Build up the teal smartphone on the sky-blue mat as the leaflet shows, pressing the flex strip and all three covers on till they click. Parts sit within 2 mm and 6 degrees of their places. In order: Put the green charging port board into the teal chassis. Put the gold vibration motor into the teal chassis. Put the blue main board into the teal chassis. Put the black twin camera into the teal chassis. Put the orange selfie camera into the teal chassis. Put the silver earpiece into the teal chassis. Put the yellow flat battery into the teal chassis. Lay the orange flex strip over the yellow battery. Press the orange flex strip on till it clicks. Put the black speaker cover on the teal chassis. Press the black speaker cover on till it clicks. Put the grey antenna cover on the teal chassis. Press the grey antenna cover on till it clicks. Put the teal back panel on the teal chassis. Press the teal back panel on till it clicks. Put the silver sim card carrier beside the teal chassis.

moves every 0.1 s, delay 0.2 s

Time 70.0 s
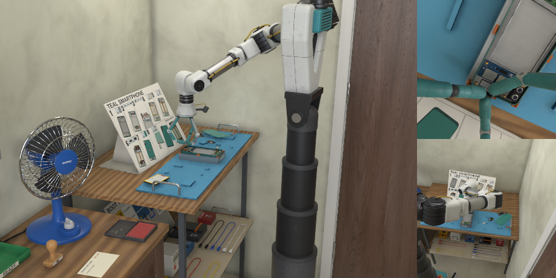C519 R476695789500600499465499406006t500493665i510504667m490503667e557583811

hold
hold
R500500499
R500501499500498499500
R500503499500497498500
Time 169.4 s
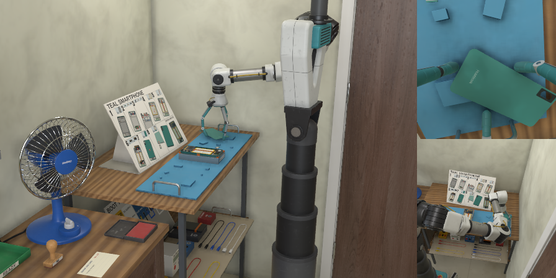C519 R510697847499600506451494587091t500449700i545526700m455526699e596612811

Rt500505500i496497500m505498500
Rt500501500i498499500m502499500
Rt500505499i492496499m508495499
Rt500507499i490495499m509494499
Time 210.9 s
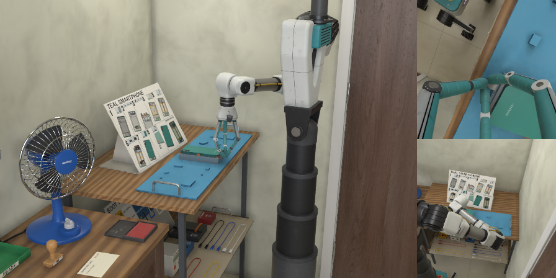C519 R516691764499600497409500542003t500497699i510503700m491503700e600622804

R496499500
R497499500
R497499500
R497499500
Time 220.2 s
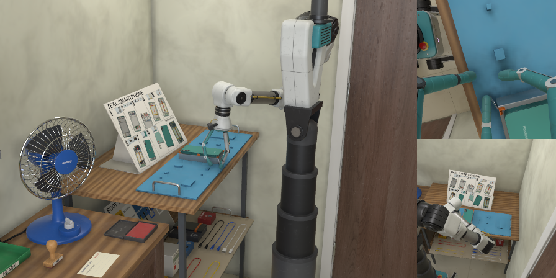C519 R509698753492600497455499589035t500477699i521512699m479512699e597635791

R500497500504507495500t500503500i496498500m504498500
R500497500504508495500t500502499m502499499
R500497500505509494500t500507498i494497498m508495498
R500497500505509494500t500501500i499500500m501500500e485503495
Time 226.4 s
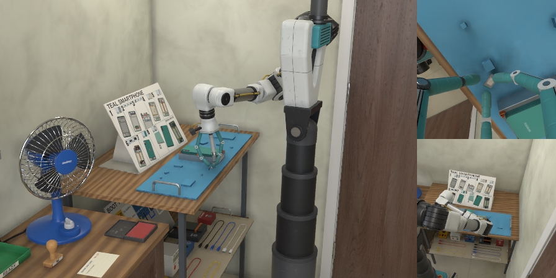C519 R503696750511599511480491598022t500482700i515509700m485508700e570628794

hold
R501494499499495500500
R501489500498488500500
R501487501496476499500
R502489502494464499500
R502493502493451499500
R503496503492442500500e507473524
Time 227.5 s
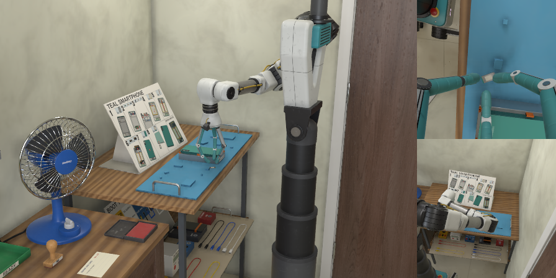C519 R504692751505600506419500559022t500482700i515509700m485508700e572619803

R502499502496457502500
R501499501497469502500
R501501500499482501500
R501502499
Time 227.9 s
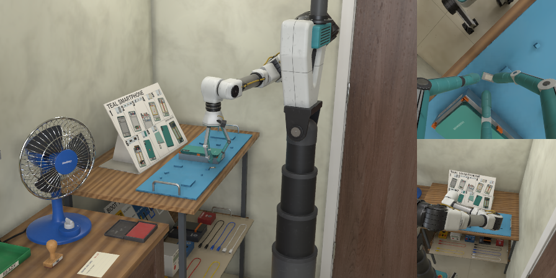C519 R504692752501600501400501498022t500482700i515509700m485508700e574611809

hold
R500501498
hold
hold
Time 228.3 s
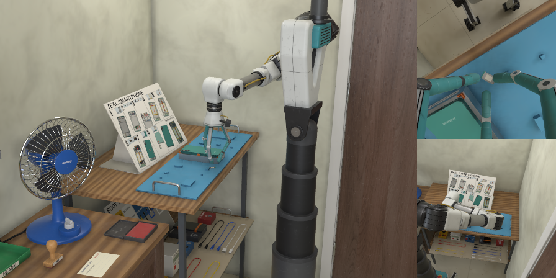C519 R504693753500600500401500483022t500482700i515509700m485508700e575610809

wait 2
R501501499
R501503499500500501500
R501505499
R501505499
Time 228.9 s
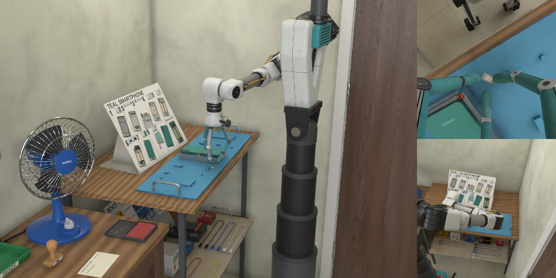C519 R504693753500600500401500483022t500482700i515509700m485508700e575611809

R501505499500500501500
R501505499
R501505499500500501500
R500505499
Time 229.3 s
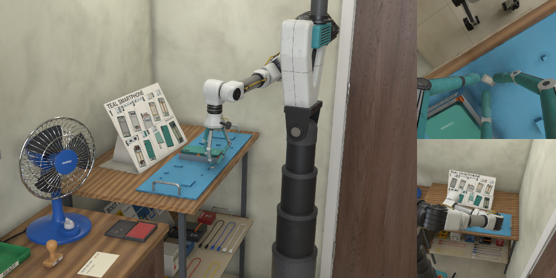C519 R504695753499600500402499483022t500482700i515509700m485508700e576611809

R500505499
R500505498
R500505498
R500505498
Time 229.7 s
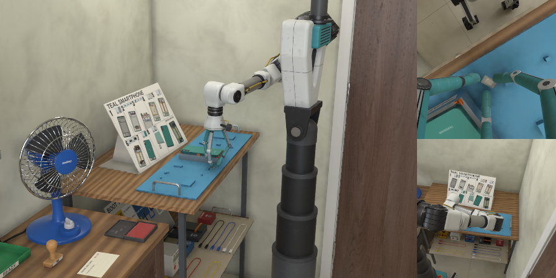C519 R504697753498600500401498483022t500482700i515509700m485508700e576612809

hold
R500499499
hold
Rt500501500
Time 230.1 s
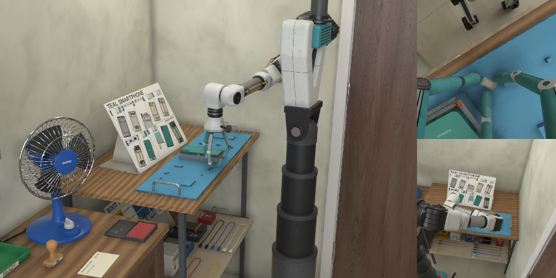C519 R504699752498600500402498483022t500482700i515509700m485508700e576613808

R501499499
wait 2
Rt500504500i497498500m504498500
Rt500506500i495497500m505497500
Rm505497500
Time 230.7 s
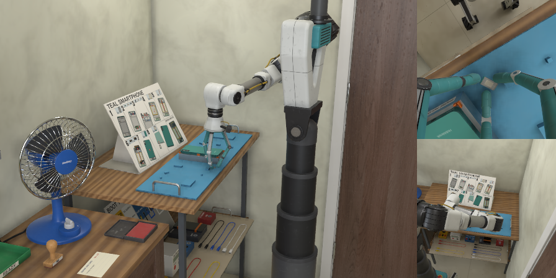C519 R504699753498600500402498483022t500483700i515509700m485508700e576613808

Rt500506500i495497500m505497500
Rt500506500i495497500m505497500
Rt500506500i495497500m505497500
R500500499t500506500i499500499m501500499
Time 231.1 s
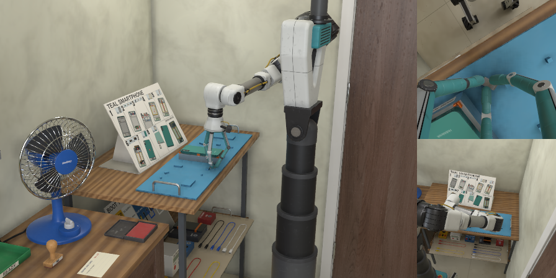C519 R504699753498600500402498483008t500491700i510505700m491505700e577613808

Rt500505498i493496497m508496497
Rt500505497i491495496m509495496
hold
hold
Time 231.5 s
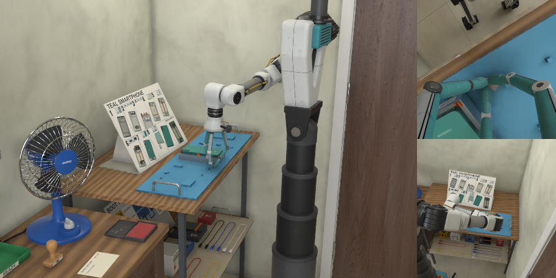C519 R504699753498600500402498483004t500495700i510504700m491504700e576613808

hold
hold
R501497499
R501495499
R501492499
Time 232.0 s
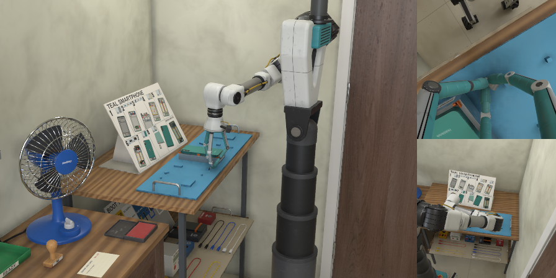C519 R504699753498600500402498483003t500497698i510503700m491503700e576613808

R500491498
R500493498
Rt500501500i492499498m508498498
hold
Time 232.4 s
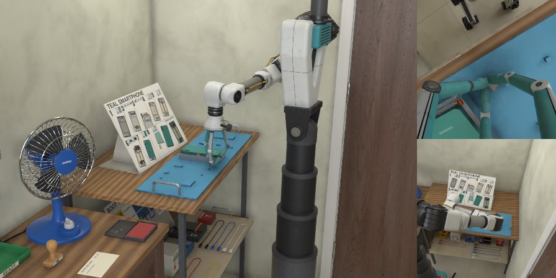C519 R505697753498600500402498483003t500497698i510503700m491503700e577612809

hold
Rt500502499i491497497m509497496
hold
R500496499
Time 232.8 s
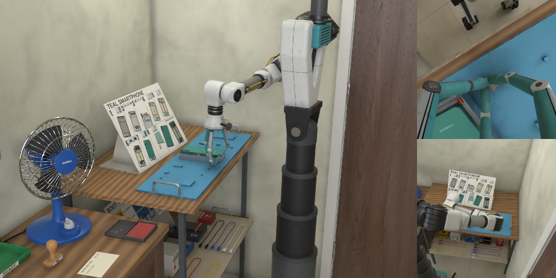C519 R504696752498600500402498483003t500496699i509503700m491503700e576612809

R500491499t500501500i492499498m508498498
R503483502500503500500
R509475506500509501500
R519475513500519501500i492498497m508498497
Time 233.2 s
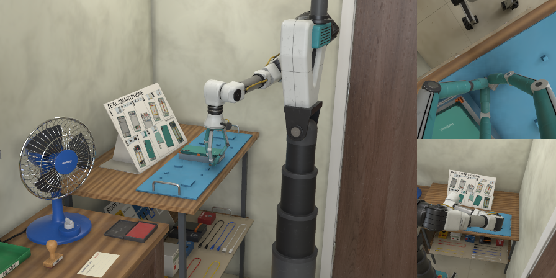C519 R504695753498600500402498483003t500497698i510503700m491503700e576612809

R529481521500530501500t500502499i491497496m509497496
R533491525500535501500t500501499i492498497m508498497
R531500524501532501500
R523507517501524501500
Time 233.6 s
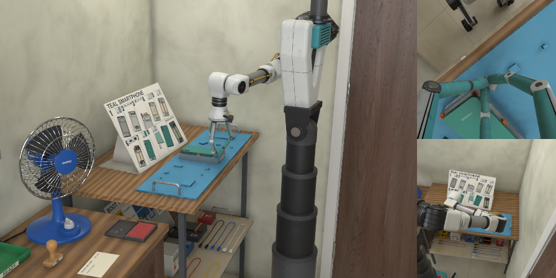C519 R511688758497600500400497506003t500497698i510502700m491503700e587607813

R513511509t500501500
R506510503
R502506500500502500500
Rt500502499i491498497m509497497
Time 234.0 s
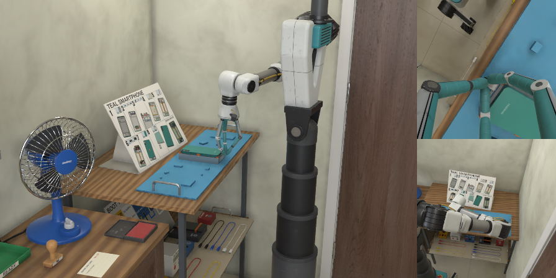C519 R517690764496600501405496531003t500496698i509502700m491503700e594607814

Rt500501499i493499497m508498497
Rt500501500
hold
Rt500501500
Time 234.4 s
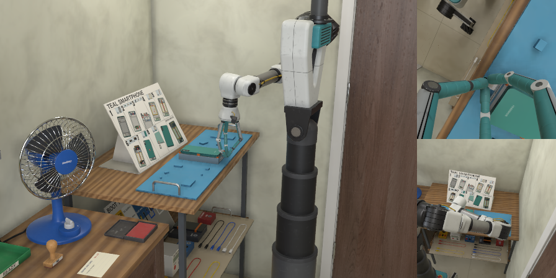C519 R518691764496600501406496533003t500496698i510502700m491503700e595607814

R499499499t500502499i491498497m509497497
R497499500500499498500
R495500500
R493500501
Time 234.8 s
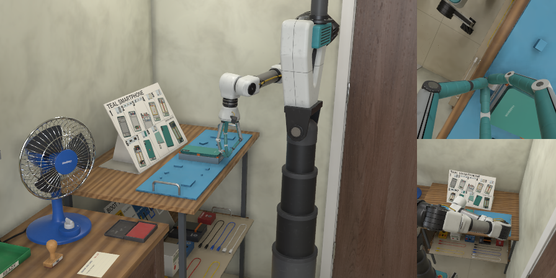C519 R518691764496600501406496533003t500496698i510503699m491503700e595607814

R493500501500500499500
R494499501
R495499501
R496499501
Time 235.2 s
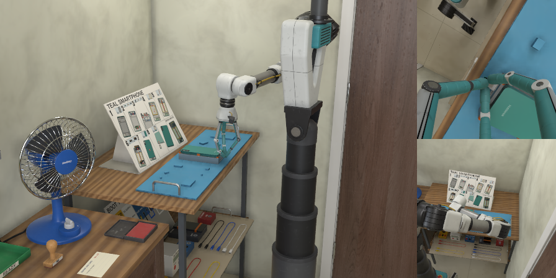C519 R516692764498600501405498532003t500497698i510503699m491503700e593608814

hold
hold
hold
R499499498
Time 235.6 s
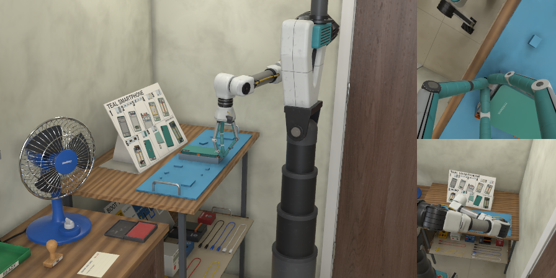C519 R514692765498600501405498532003t500497698i510503699m491503700e591608813

hold
R498499499
R498499499
hold
hold
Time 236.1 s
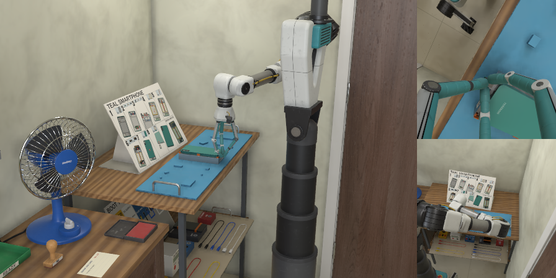C519 R514692765498600501405498532002t500497698i510502699m491502700e591608813

hold
hold
hold
hold
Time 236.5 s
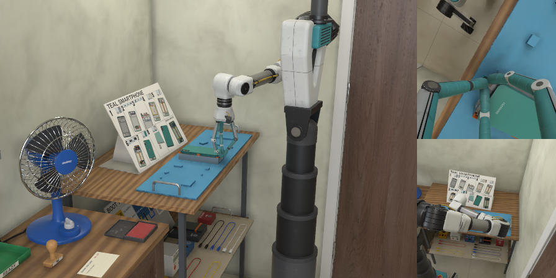C519 R513692765498600501405498532002t500496698i510502699m491502700e591608813

hold
hold
R501499498500498500500
R501499499500495500500t500501500i493499498m508499498
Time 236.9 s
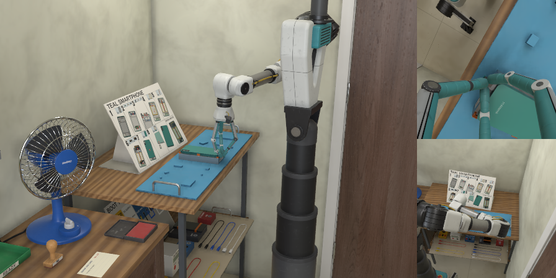C519 R513692765498600501405498532003t500496698i510502699m491502700e591608813

R501499499500493500500
R500499500500492500500
R500499499500492500500m508498497
R499499500500493500500
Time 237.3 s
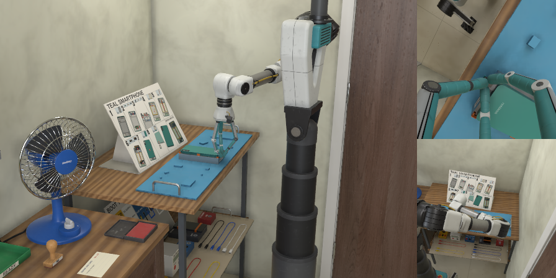C519 R513692765498600501404498528003t500496698i510503699m491502700e591608813

hold
R499499499
hold
hold
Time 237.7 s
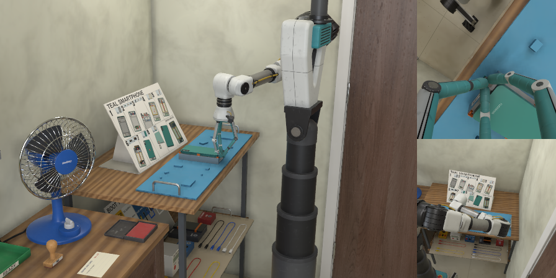C519 R513692766498600501402498520003t500496698i510503699m491502700e591607814

hold
hold
hold
R499498499
hold
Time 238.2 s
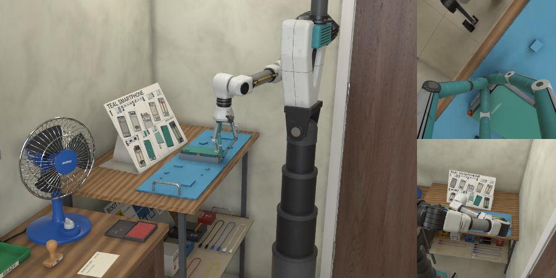C519 R513692766498600501402498520003t500496698i510503699m491502700e590607814

R498498500
R498499500
hold
hold
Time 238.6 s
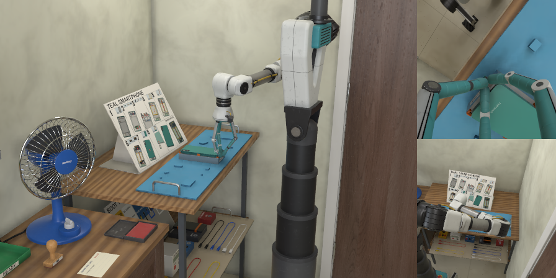C519 R513692766498600501402498520003t500496698i510503699m491502700e590607814

hold
hold
Rt500500499m507500498
Rt500497500i496501499m503502499
Rt500493501i500503500m499505500
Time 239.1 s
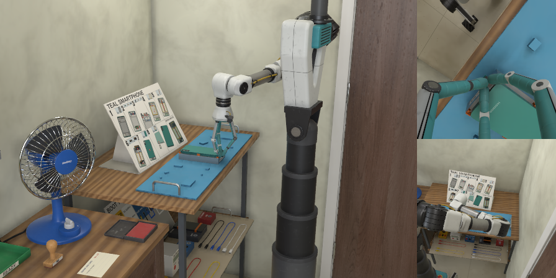C519 R512692766498600501402498520003t500496698i510503700m491501700e590607814

Rt500492501i502504500m497506500
Rt500494501i502504500m497506500
Ri502504500m496507500
Ri502504500m496508501
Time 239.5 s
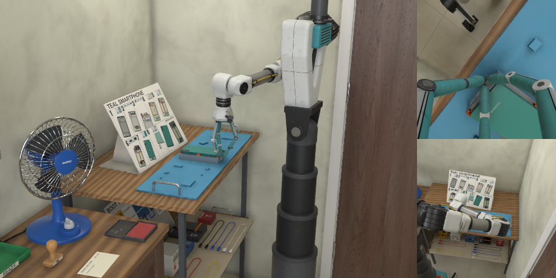C519 R512692766498600500402498520009t500488699i510504699m491502699e590607814

Ri502505501m495508502
Rm495509503
Ri503505502m495509503
R498497500m494510503
R498497500m494510503
R498495500m494511503
R498493500m494511503
R499491500i502504501m494512503
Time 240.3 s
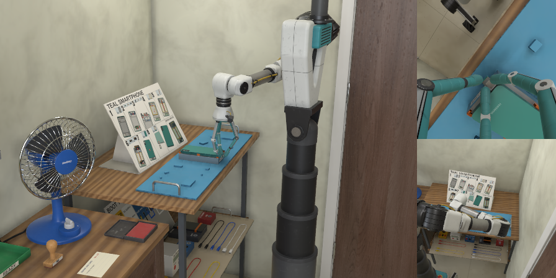C519 R513692765498600500402498520012t500487699i512506699m490504699e590607814

R499491500i501503501m493512503
R499492500i499498500
Ri498497499m493512502
R498495500i498497499m493512502
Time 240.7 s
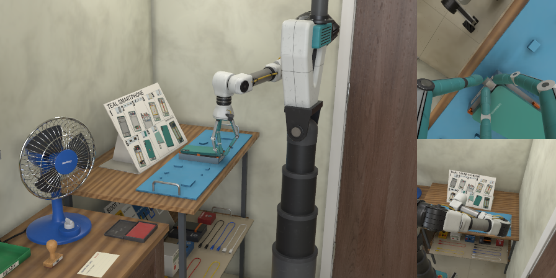C519 R513690765498600500402498520015t500487699i514510700m489505699e590606814

Rm494512502
R498497501m494513503
hold
hold
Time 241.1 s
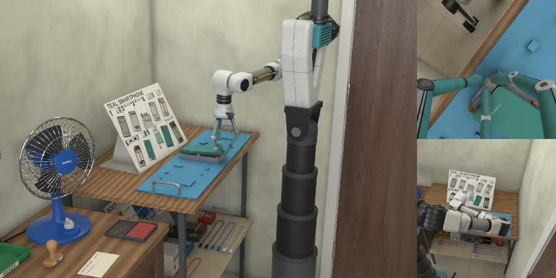C519 R513689765498600500402498520014t500487699i512507700m489506699e590606814

hold
hold
hold
Rm493513503
hold
Rm493514503
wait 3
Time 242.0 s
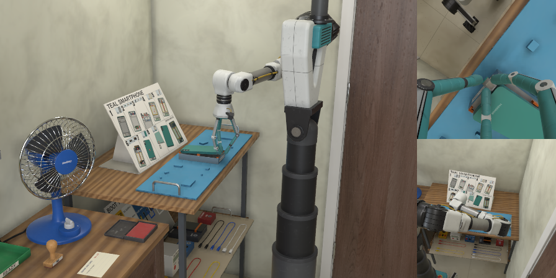C519 R513689765498600500402498520014t500487699i512507700m489506700e590606814

hold
hold
Rm493514502
hold
Rm493515502
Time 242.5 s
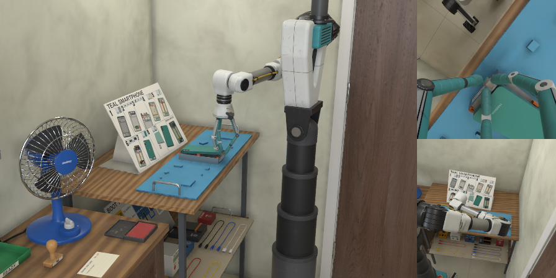C519 R513689765498600500402498520014t500487699i512507700m489506700e590606814

hold
Rm493515503
hold
hold
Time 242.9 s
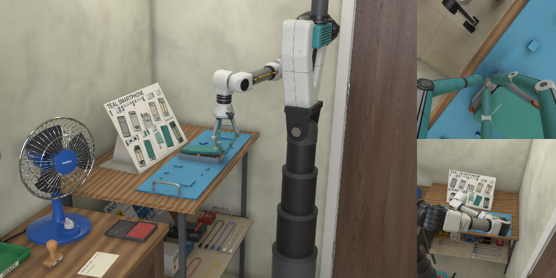C519 R513689765498600500402498520014t500487699i512507700m489506699e590606814

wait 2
Rm492515503
R498499501
R498501501
R498502501
R498503500
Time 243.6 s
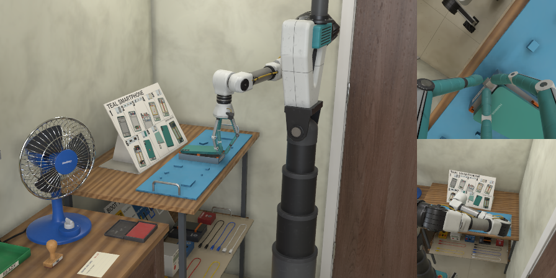C519 R513689765498600500402498520014t500487699i512507700m489506699e590606814

R498503500
R498503501
R498503501
R498502501
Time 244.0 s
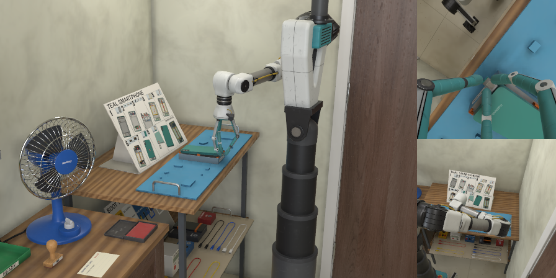C519 R514690765498600500402498520014t500487699i512507700m489507699e590607814

R498502501m492515504
hold
R498500501
R498499500m492514503
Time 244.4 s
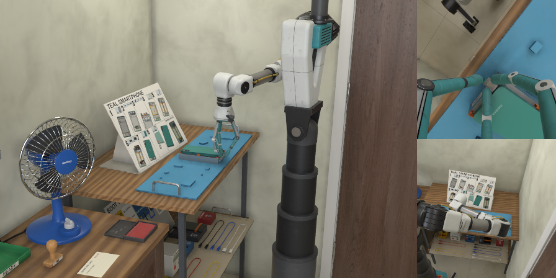C519 R514691765498600500402498520014t500487699i512507700m489507699e591607814

R499499500
R500499500m491514502
R500499499m491513502
R501499499
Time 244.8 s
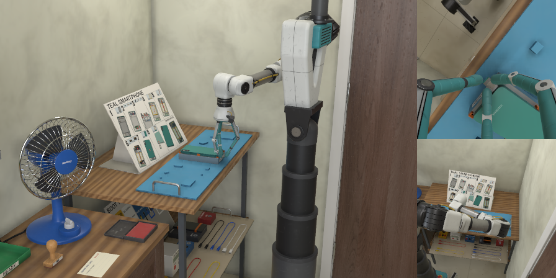C519 R514692765498600500402498520015t500487699i512507700m489508700e591607814

R501498499
R501496500m493510502
R501495500
R501494500m494508502
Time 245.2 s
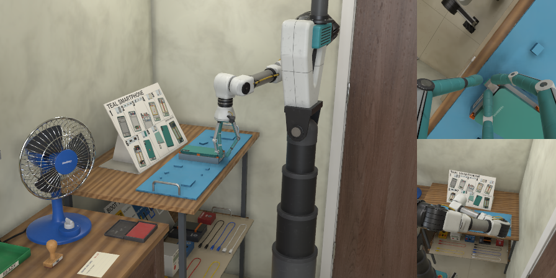C519 R514692764498600500402498520016t500487699i512507700m487510700e591607814

R501494500m495507502
R501496499m497504501
Rm498501500
Rm500499500
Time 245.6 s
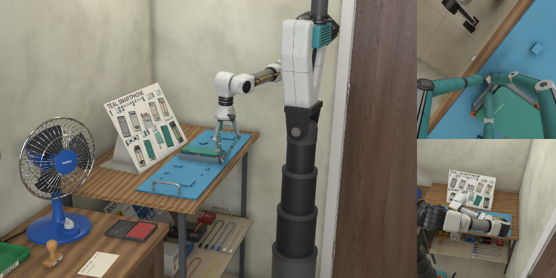C519 R515690765498600500402498520020t500487699i512507700m484514701e591607814

Rm501498500
Rm504495499
Rm504494498
Rt500497500i502501500m501496498
R501500498501501501500m500498499
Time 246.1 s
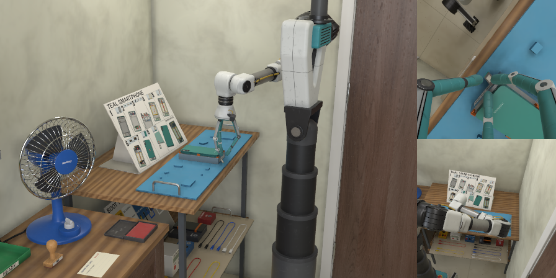C519 R515690765498600501402498520018t500487699i512507700m486511701e592607814

R503502498501502503500
R505504497502503505500
R506506497502504507500
R506507496502505508500
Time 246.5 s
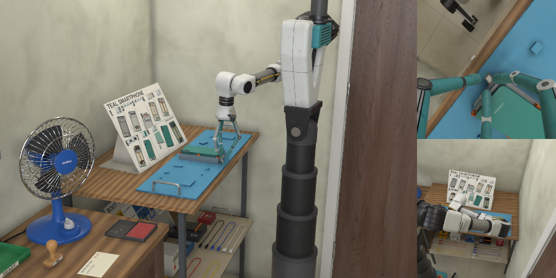C519 R515690765496600501402496521019t500484700i514508700m486508699e592607814

R506508496502505508500
R505507497502504508500
R504507498502503507500
R502506498502503506500
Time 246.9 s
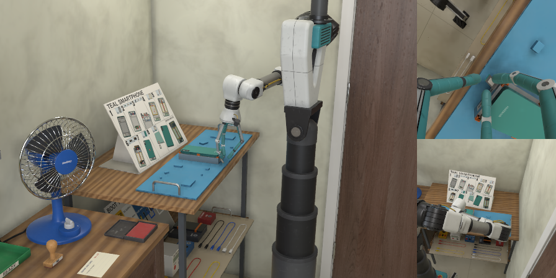C519 R516693764488599504404487526019t500484700i514508700m486508699e597608813

R501506498502503505500
R500506498501502504500
R499506498501502504500
R499505499501502503500
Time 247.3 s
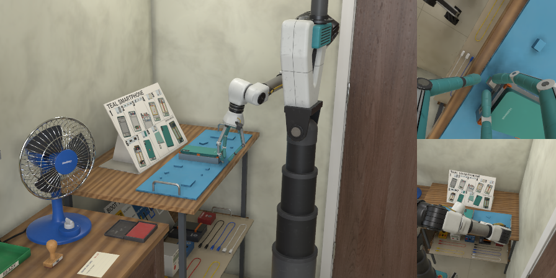C519 R516695764481598506406480529019t500484700i514508700m486508699e601609813

R500504499
R499503499501501502500
hold
hold
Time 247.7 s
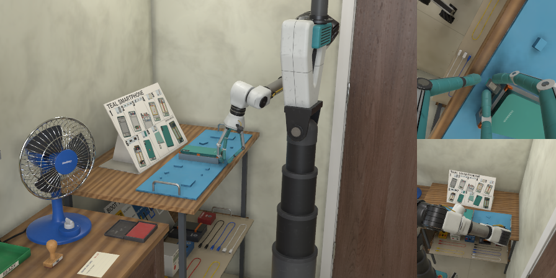C519 R516697764479597508407477530019t500484700i514508700m486508699e603610812

hold
hold
Rt500505500i495497500m504498500
hold
Rt500505500i495497500m504498500
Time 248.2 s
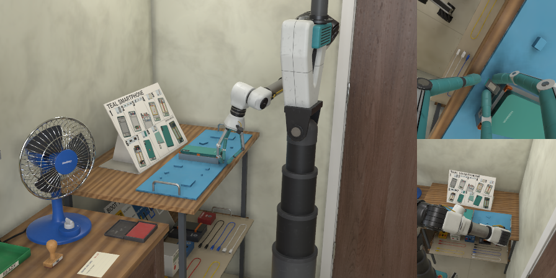C519 R516698764477597508408476531019t500484700i514508700m486508699e603611811

Rt500505500i495497500m504498500
R500500499t500505500i495497500m505498500
R500500499t500505500i499500500m505498500
Rt500505500i499500499m501501500
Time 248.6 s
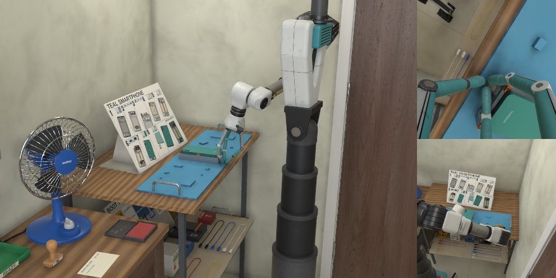C519 R516698764477597508408476531007t500492700i508504700m490505700e603611811

Rt500503499i492497497m507497498
Rt500503498i490495497m508497497
Ri490495497
Rm508497497
